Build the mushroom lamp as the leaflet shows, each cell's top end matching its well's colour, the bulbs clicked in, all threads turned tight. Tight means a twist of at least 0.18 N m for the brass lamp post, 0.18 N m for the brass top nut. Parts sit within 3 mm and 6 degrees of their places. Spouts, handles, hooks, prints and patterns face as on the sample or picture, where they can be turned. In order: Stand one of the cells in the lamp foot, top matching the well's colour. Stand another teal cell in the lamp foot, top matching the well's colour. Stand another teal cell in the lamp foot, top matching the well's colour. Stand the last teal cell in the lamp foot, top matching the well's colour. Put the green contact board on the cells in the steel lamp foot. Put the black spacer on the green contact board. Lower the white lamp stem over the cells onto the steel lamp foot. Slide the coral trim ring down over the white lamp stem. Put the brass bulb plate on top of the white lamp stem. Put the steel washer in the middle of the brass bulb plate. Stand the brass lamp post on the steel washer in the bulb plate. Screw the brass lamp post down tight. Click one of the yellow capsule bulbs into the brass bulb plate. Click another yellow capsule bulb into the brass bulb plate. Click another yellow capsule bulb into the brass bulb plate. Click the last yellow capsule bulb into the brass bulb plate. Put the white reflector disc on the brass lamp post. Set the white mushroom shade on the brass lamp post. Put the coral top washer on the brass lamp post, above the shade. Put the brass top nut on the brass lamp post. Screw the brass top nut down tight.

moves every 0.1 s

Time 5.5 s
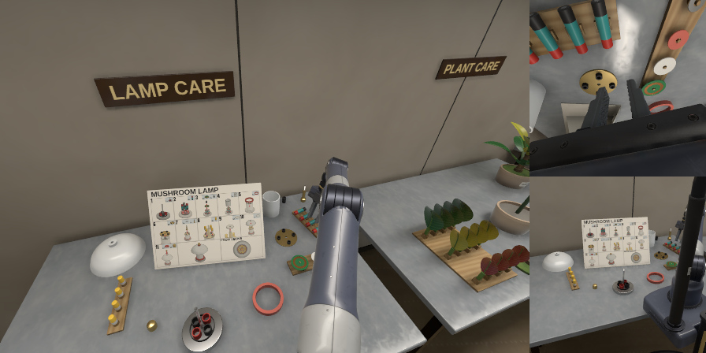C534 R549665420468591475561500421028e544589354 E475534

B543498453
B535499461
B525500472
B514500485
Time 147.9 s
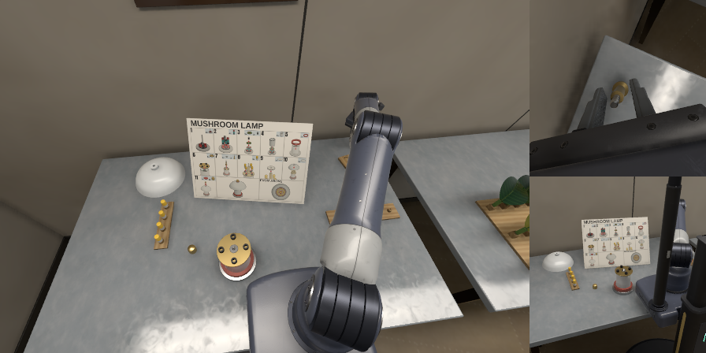C552 R603675441523594525572500431036e562588352 E493553

R500506499
hold
hold
hold
R499499499500500499464
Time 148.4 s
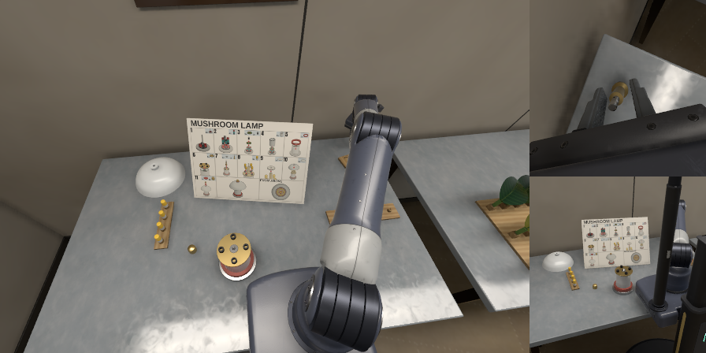C552 R603676441523594525572500431036e562589352 E493553

hold
hold
hold
hold
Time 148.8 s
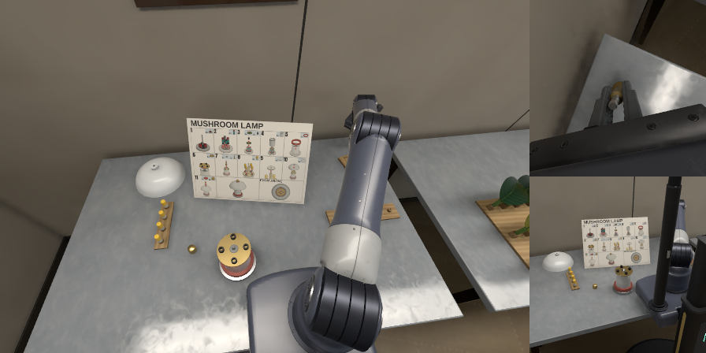C552 R603676441524594525572500431015e562588353 E493553

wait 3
R500498499
R499491497
R496482493500499500500
R487476482
R478473470
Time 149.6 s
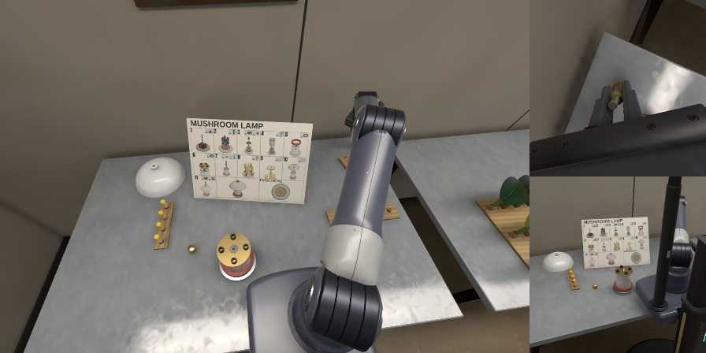C552 R600670437524594525573500431015e560580350 E493553

R472472463500499500500
R470473461
R471475461499499501500
R472475461499499501500
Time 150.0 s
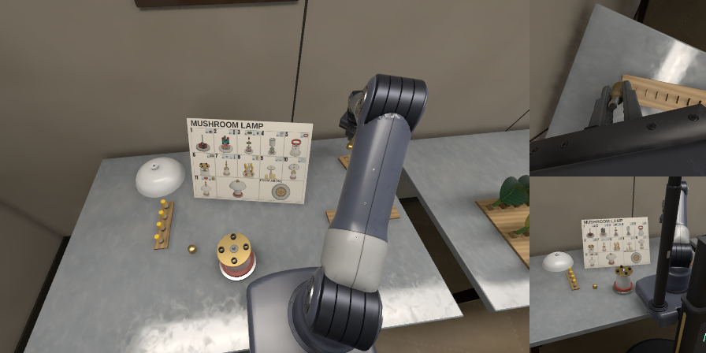C552 R588659422523594526574500432015e553557339 E493553

R471475461
R470475461500499500500
R470476462500498500500
R470476461
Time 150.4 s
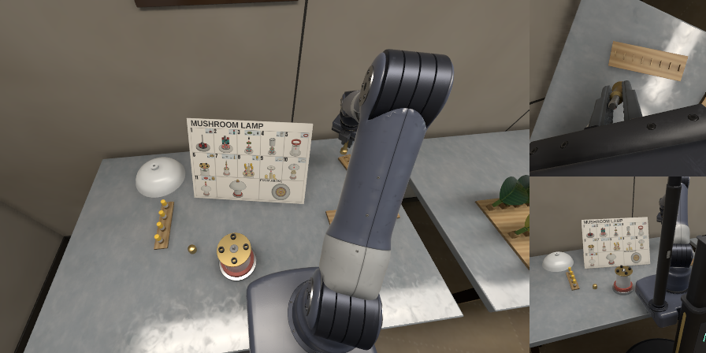C552 R575649405523594526575500434015e546542325 E493553

R469477460499499500500
R470478461499499500500
R469479461
R468480461500499501500
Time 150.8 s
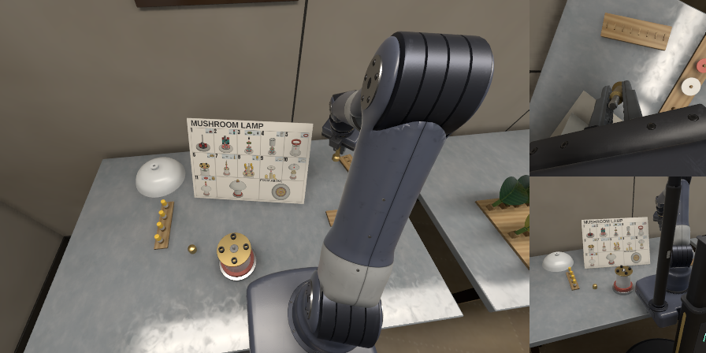C552 R562639389523594526576500435015e538531308 E493553

R467481462500498500500
R466482461
R466485461499499500500
R466486461499499501500
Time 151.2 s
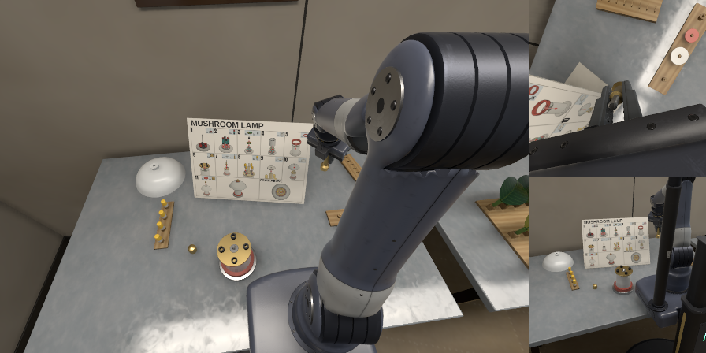C552 R547632372522594527577500437015e533525290 E493553

R465488462499498501500
R464490463
R463492463500499500500
R461494463500498500500
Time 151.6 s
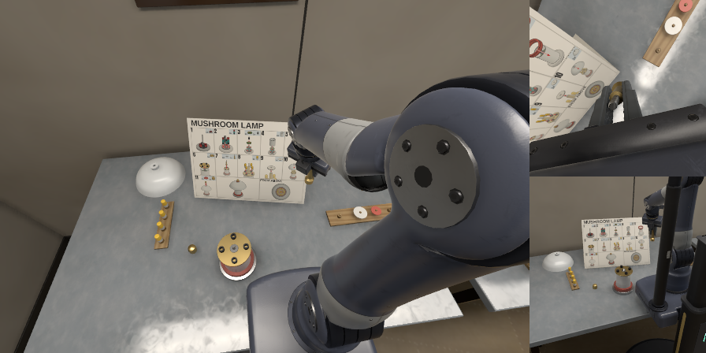C552 R531628356521594527579500438015e532522273 E493553

R461496464
R461499464499498501500
R460502465
R459504466499498500500
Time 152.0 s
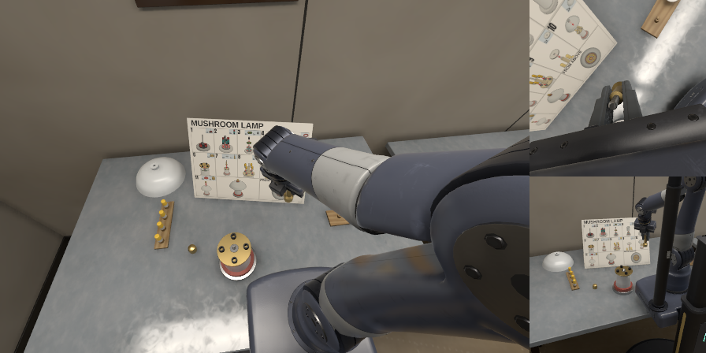C552 R514628340520594527580500440015e536523265 E493553

R459506467
R459508467500499501500
R458510467500498501500
R457512468
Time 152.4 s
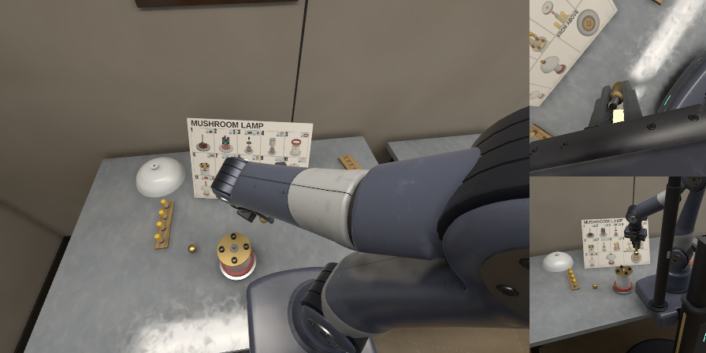C552 R496631325520594528582500443015e536522268 E493553

R458513470499498500500
R459513471
R468514477
R480513486500499501500
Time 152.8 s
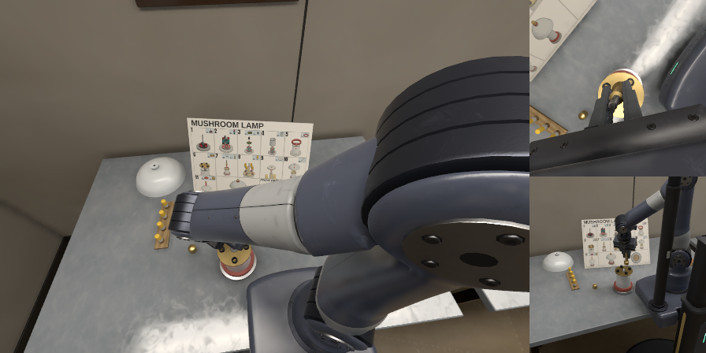C552 R481637314520594528583499444015e525523274 E493553

R490508493
R497502498
hold
hold
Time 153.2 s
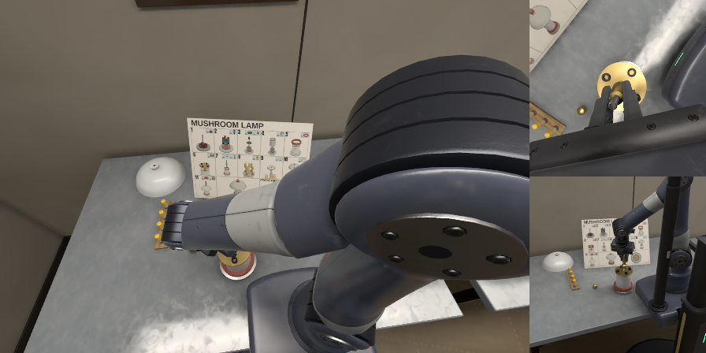C552 R478640312519594528583500445015e522523274 E493553

hold
hold
hold
R502500501
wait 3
R500502499
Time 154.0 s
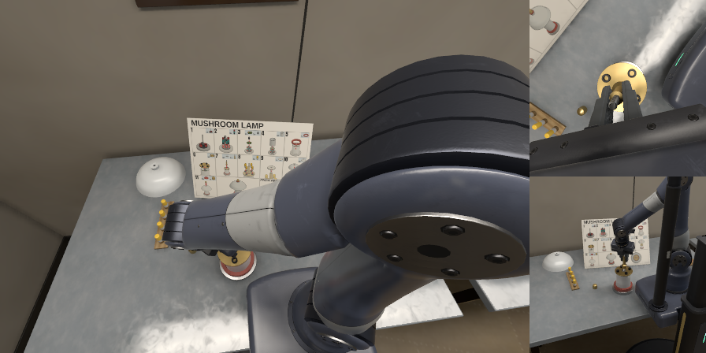C552 R478640312519594528583500445015e522523275 E493553

R499504499
R500505500
R501505500
R501503500
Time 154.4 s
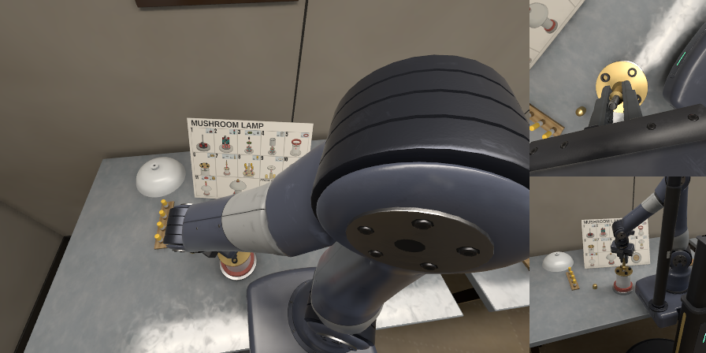C552 R478642312519594528583500445015e520524275 E493553

hold
hold
R501502500
R501505500
hold
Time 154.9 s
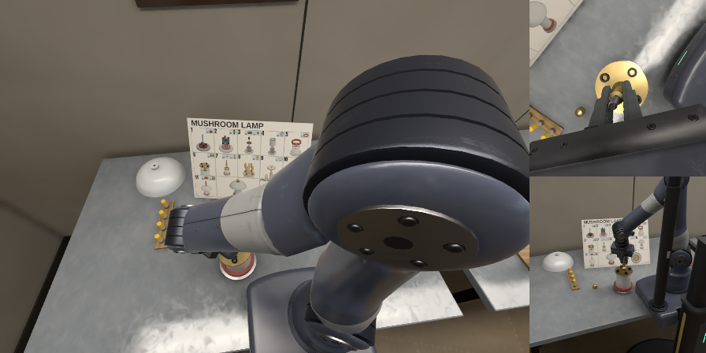C552 R478644312519594528583500445015e518524276 E493553

hold
R501500499500522500500
R502500499500541500500
R502500499500531500500
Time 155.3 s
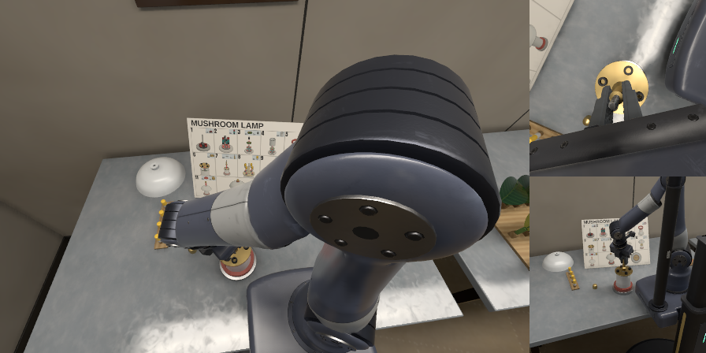C552 R478644312526594521563500422015e515525278 E493553

R501500499500511500500
hold
hold
R501500500500500500510
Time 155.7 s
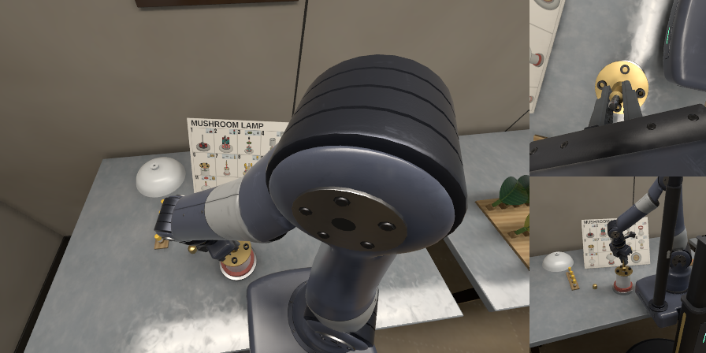C552 R478644311528594519555500417015e513525278 E493553

R501500500500500500509
hold
hold
R500500500496494502500
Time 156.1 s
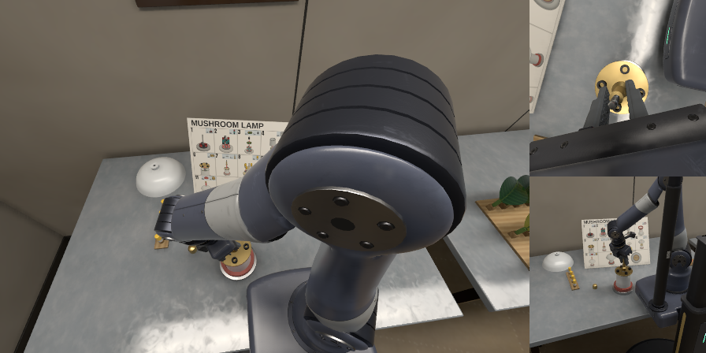C552 R478644311528594519555500417024e513525279 E493553

R500500499490484505500
R500500499487478508500
R500500499487475510500
R499499499488474511500
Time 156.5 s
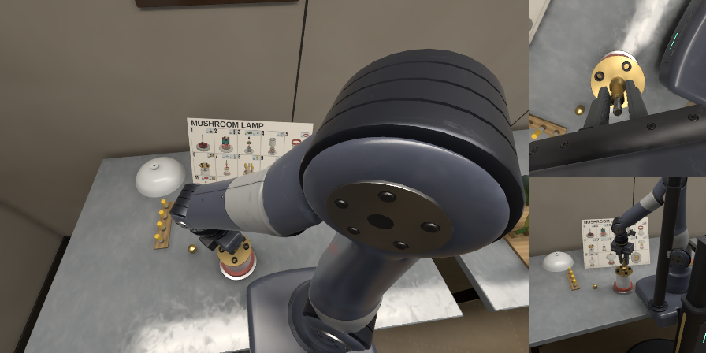C552 R478644311514599509577495437024e520524278 E493553

R499499499489473512500
R499499499492479509500
R500499500497490504500
hold
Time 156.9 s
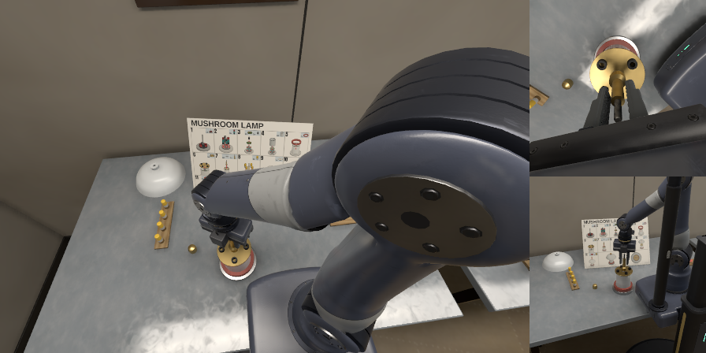C552 R477644311500600500592500462024e524523277 E493553

R501500500
R501500500500500500500
hold
hold
R501500500500500500476
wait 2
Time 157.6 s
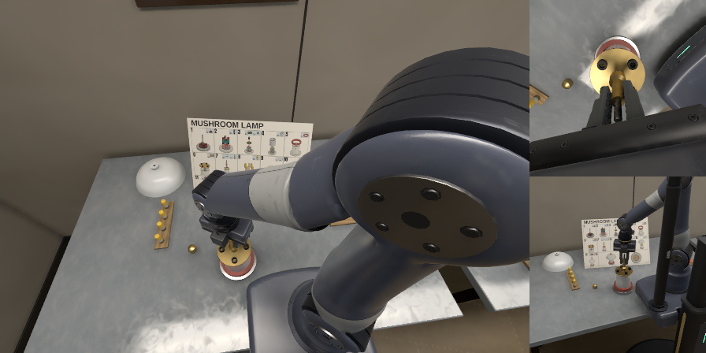C552 R477644311500600500592500462016e524523277 E493553

hold
hold
hold
R501500500500513500500
R501500500500536500500
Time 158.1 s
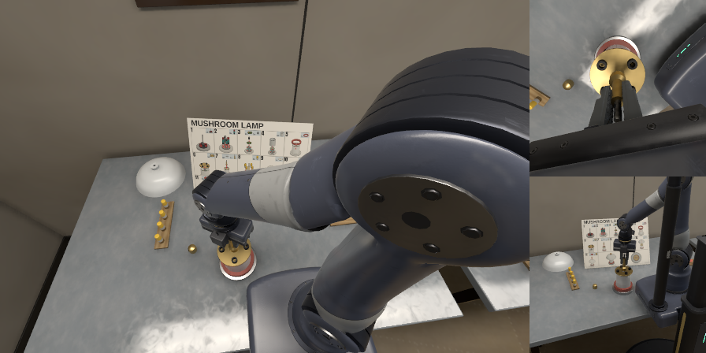C552 R477644311500600500589500455015e524523277 E493553

R501500500500552500500
R501500500500557500500
R501500500500557500500
R501500500500558500500
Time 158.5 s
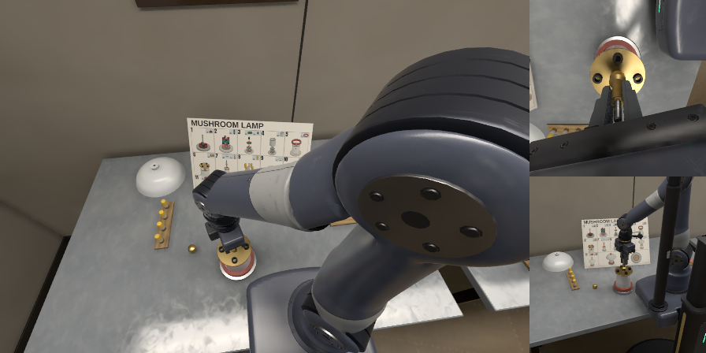C552 R477644311500600500529500404015e524523277 E493553

R501500500500558500500
R501500500500559500500
R501500500500558499500
R501500500500558499500
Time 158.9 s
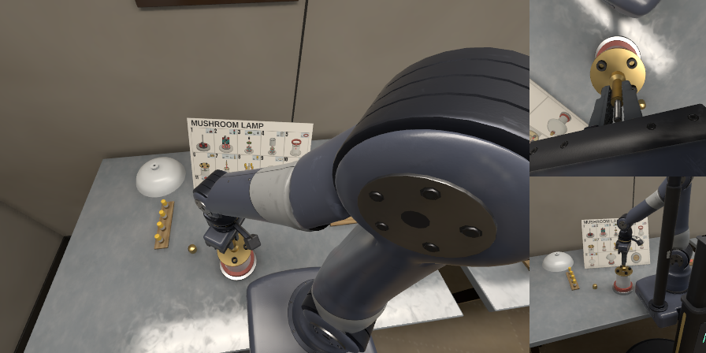C552 R477644311500600500446500416015e524523277 E493553

R501500499500558499500
R501500499500558499500
R501500499500558499500
R501500499500558499500
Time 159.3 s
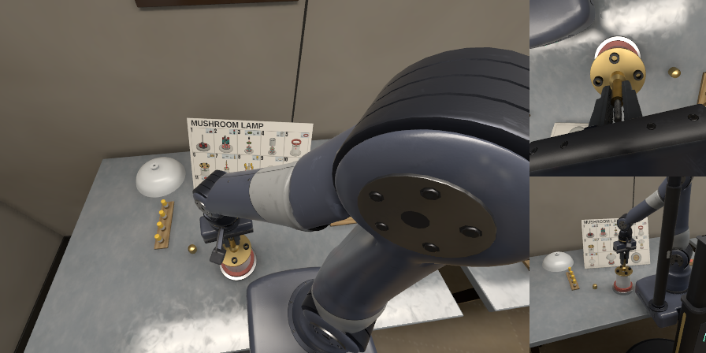C552 R477644311500600500401500487015e524523277 E493553

R501500499500558499500
R501500499500558499500
R501500499500558499500
R501500499500557499500
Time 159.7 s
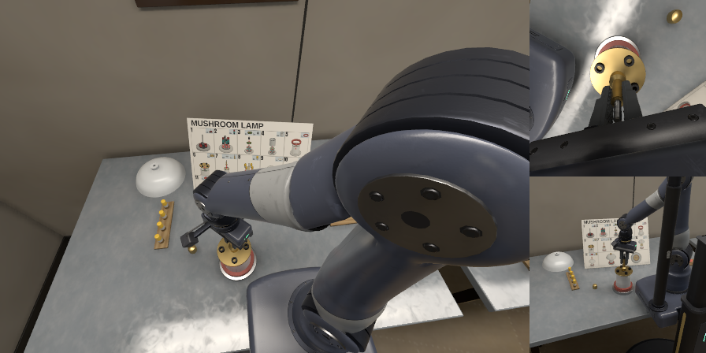C552 R477644311499600500426500567015e524523277 E493553

R501500499500558499500
R501500499500557499500
R501500499500559499500
R501500499500558499500
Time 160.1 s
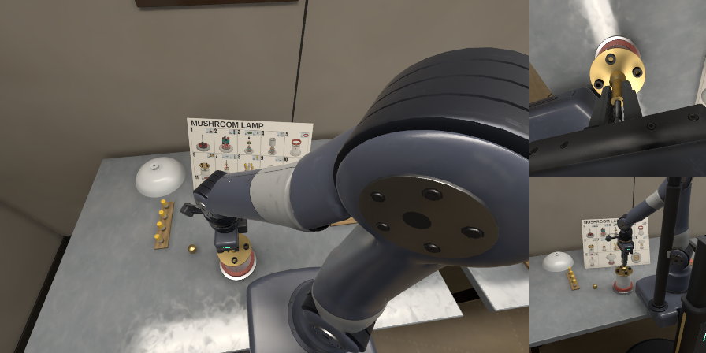C552 R477644311499600500503500600015e524523277 E493553

R501500499500545499500
R501500499499521499500
hold
hold
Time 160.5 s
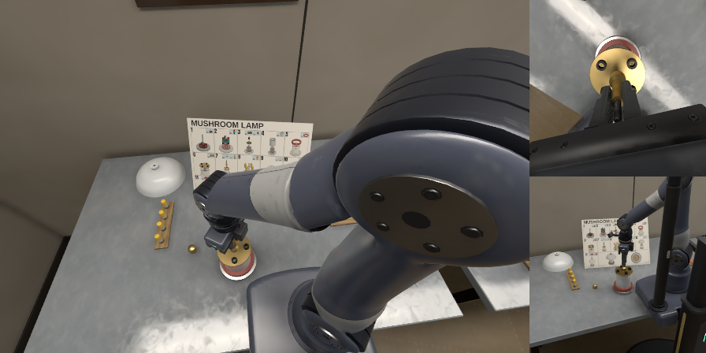C552 R477644311499600500542500591015e524523277 E493553

R501500499500500499510
R501500499500500499509
hold
R500499500499500500500
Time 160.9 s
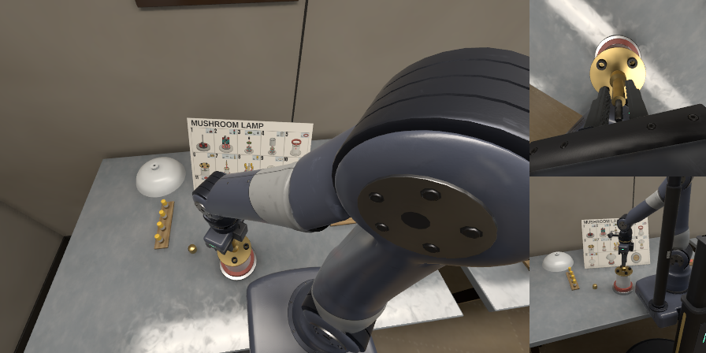C552 R477644311500600500543500590024e524523277 E493553

R500499500499496500500
R501500501500476500500
R501500501500454501500
R501500500500444501500
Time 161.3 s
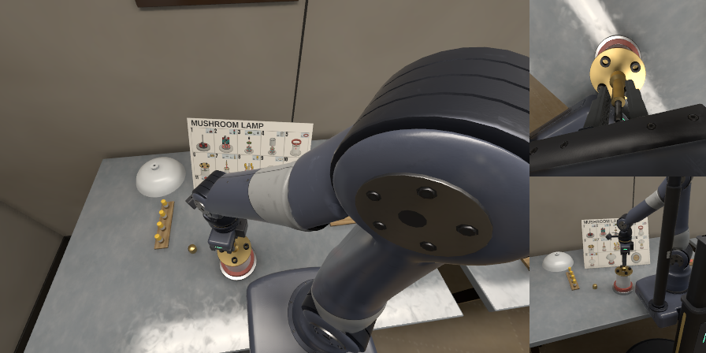C552 R477644311500600500509500600024e524523277 E493553

R501499500500442500500
R501499500500442500500
R500500500499443500500
R501500500499443500500
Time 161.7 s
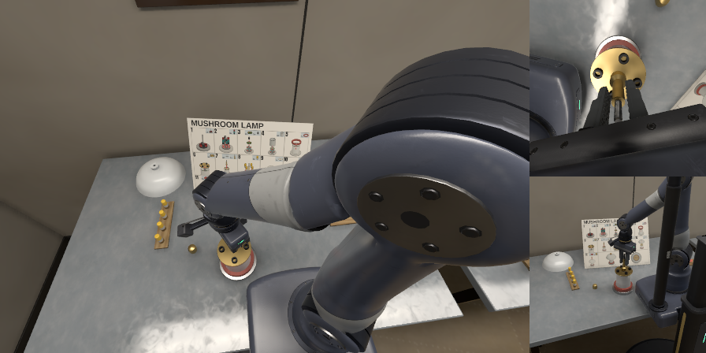C552 R477644311500600500430500572024e524523277 E493553

R501500500500442500500
R501499500500442501500
R501499500500442501500
R501500500500442500500
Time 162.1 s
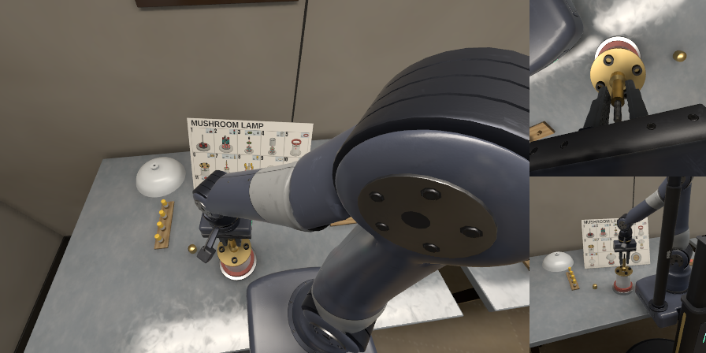C552 R477644311500600500400500493024e524523277 E493553

R501500500500443500500
R500500500499442500500
R501500500499441500500
R501500500500443500500
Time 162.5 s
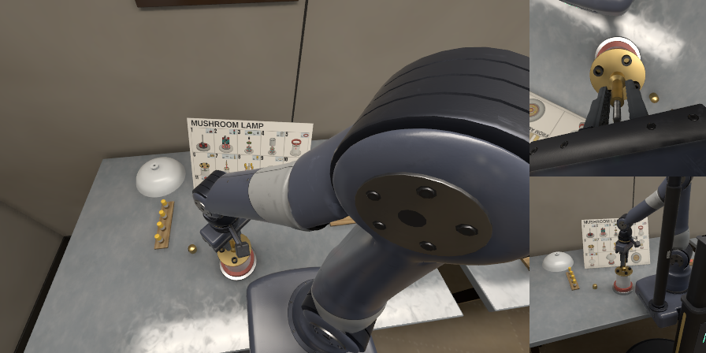C552 R477644311500600500440500420024e524523277 E493553

R501499500500443500500
R500499500500442500500
R500500500500442501500
R501500500500442501500
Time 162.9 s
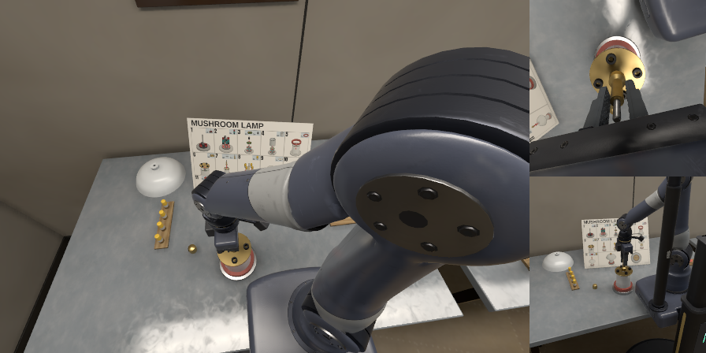C552 R477644311500600500522500403024e524523277 E493553

R501500500500442500500
R501500500500442500500
R501500500500446500500
R501499500500467500500
